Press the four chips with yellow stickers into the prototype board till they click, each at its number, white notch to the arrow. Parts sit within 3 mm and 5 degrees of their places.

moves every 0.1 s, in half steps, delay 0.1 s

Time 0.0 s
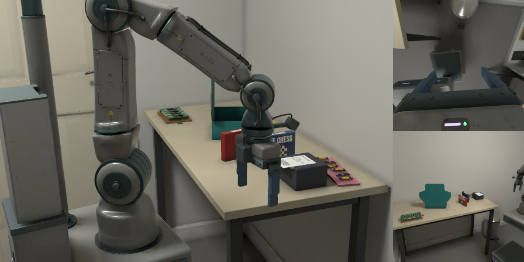C517 R532615497500600500546500411110e457511509

hold
B500500502
B500500508
B500500517
B500500527
B500500535
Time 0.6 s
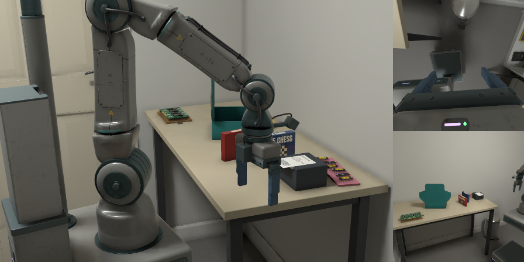C517 R533615500500600500549500413110e457511510

R500500502 B500500542
B500500549
B500500556
B500500563
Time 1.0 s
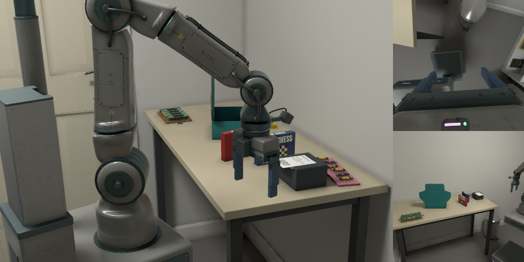C517 R532615511500600500559500419110e456511512

B500500569
B500500574
B500500578
B500500582
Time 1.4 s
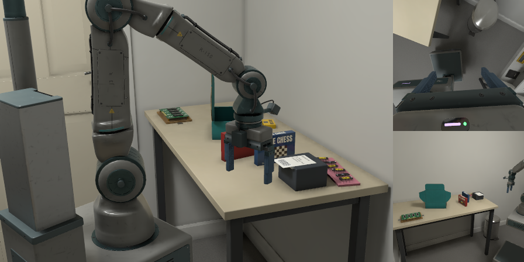C517 R529615529500600500574500433110e454511514

B500500585
R500500502 B500500587
B500500588
B500500589
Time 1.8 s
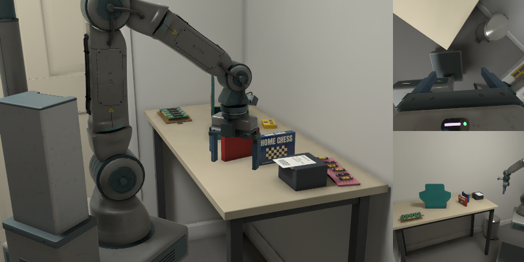C517 R520615549500600500588500453110e451511517

B500500588
B500500587
B500500585
B500500582
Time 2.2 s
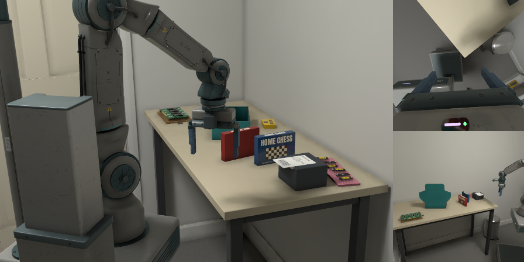C517 R506615567500600500597500476110e447511518

B500500577
B500500572
B500500567
B500500562
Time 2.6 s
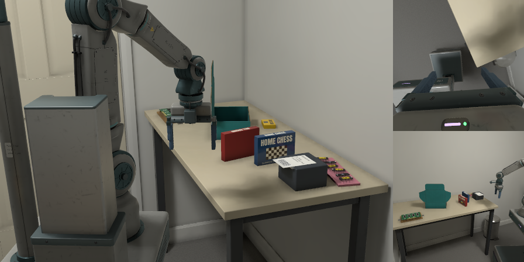C517 R491615579500600500600500498110e444511519

R502500499 B500500555
B500500547
B500500539
B500500532
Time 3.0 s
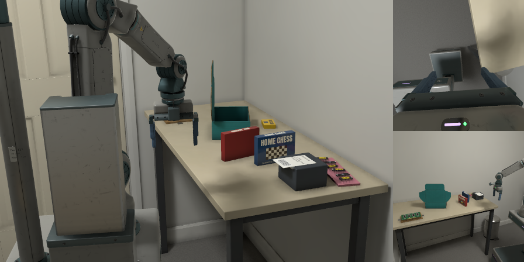C517 R479615585500600500599500513110e442511519

B500500524
B500500515
hold
B504500501
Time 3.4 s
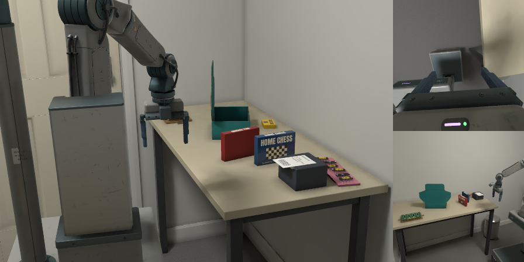C517 R474615587500600500598500519110e441511519

B511500499
B521500499
B530500499
B539500500
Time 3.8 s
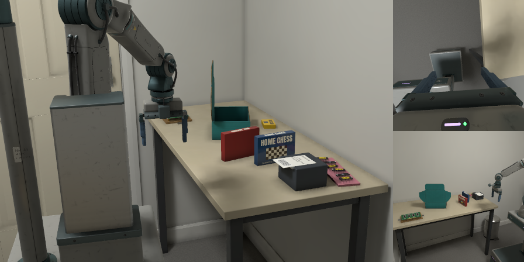C517 R473615593500600500598500519110e439511526

B547500500
B554500500
B560500500
R502500500 B565500500
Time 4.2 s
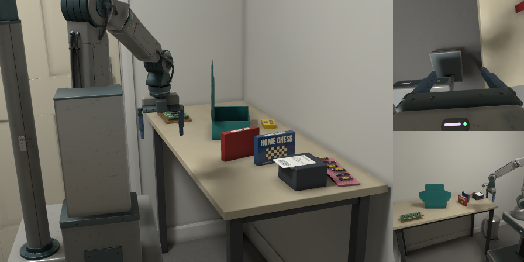C517 R469615613500600500598500519110e435511547

B569500500
B571500500
B573500499
B574500499
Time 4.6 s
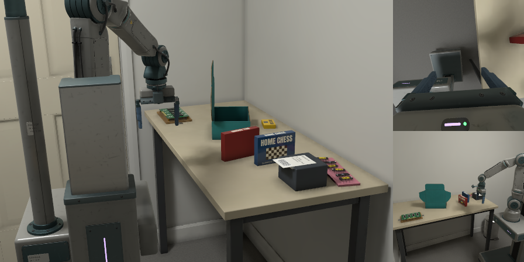C517 R464615641500600500598500519110e430511576

B573500499
B571500500
B568500500
B564500500
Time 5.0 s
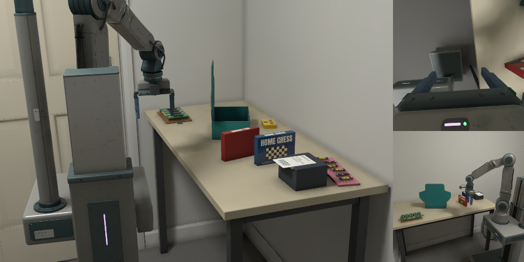C517 R458615670500600500598500519110e424511605

B558500500
B552500500
B545500500
B537500500
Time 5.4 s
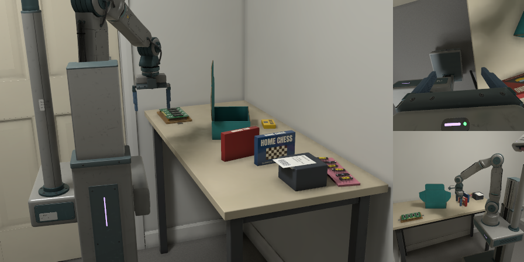C517 R454615693500600500598500519110e420511627

B528500500
B519500500
B510500500
hold
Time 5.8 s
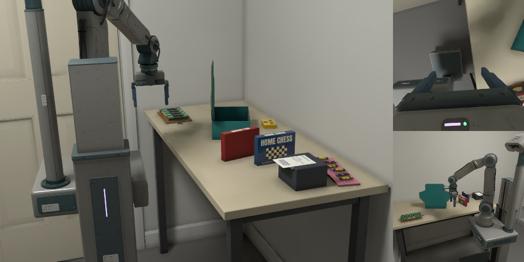C517 R452615704500600500598500519110e418511636

hold
hold
hold
hold
